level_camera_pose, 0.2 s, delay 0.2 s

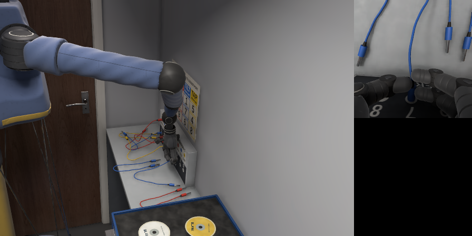R 29 1073 1611, 8 100 2, -32 1 95, 0, tips 0 -13 158, 15 6 159, -15 14 159. Base. Camera 1144, 3 45 89, 100 -6 0
R507768653508600502468501595000t500500500i500500500m500500500 B500500500

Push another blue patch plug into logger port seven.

R506768653508600502468501595009t500495501i500509501m500504501
